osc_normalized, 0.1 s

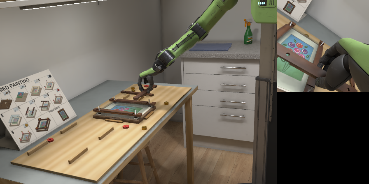R 338 -553 127, 2 -13 -99, 24 -96 13, 19, tips 15 28 125, 24 62 126, 7 63 125, -11 44 55. Base. Camera 1517 633 648, -66 -69 -30, -71 70 -7

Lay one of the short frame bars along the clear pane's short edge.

[0.111, 0.062, -0.024, 0.045, 0.006, 0.025, 0.91, 0.000, 0.000, 0.000, 0.000, 0.000, 0.000, 0.000, 0.000, 0.000, 0.000, 0.000, 0.000, 0.000, 0.000, 0.000]
